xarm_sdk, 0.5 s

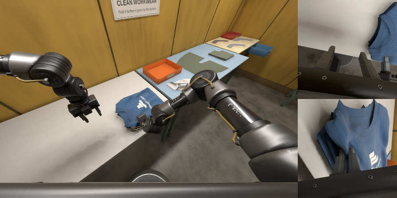R 482 69 884, 56 43 -71, 56 43 71, 8. L 410 293 1052, 0 0 -100, 61 -79 0, 57. Base. Head 0 48. Camera 129 0 1505, 67 0 -74, 0 -100 0
right.set_servo_cartesian([482.3, 68.6, 884.3, 135.0, 0.1, 127.6])
right.set_gripper_position(63)
left.set_servo_cartesian([410.2, 293.4, 1052.3, 180.0, 0.1, 37.4])
left.set_gripper_position(442)
base.move(0.0, 0.0, 0.0)
head.move(-0.1, 48.1)

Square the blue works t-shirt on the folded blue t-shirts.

right.set_servo_cartesian([482.5, 69.0, 889.2, 135.0, 0.1, 127.6])
right.set_gripper_position(141)
left.set_servo_cartesian([410.1, 293.8, 1052.2, 180.0, 0.1, 37.4])
base.move(-0.1, 0.0, 0.0)
